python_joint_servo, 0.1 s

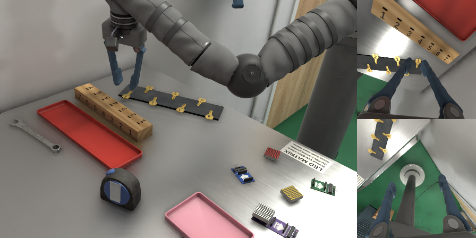R joints 116 1 -96 94 -95 100 -159, 400 115 250, 0 0 -100, 62 -79 0, 124. L joints 44 36 -11 80 154 163 23, 578 423 71, 2 -13 -99, 100 -1 3, 27. Camera 215 1196 517, 22 -81 -55, -94 -32 9
right.servo_j([2.028, 0.019, -1.679, 1.639, -1.657, 1.747, -2.776])
right.gripper.move(0.124)
left.servo_j([0.773, 0.631, -0.190, 1.400, 2.685, 2.849, 0.401])
left.gripper.move(0.027)

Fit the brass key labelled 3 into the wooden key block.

right.servo_j([2.027, 0.020, -1.679, 1.640, -1.657, 1.746, -2.776])
left.servo_j([0.780, 0.570, -0.183, 1.328, 2.665, 2.798, 0.388])
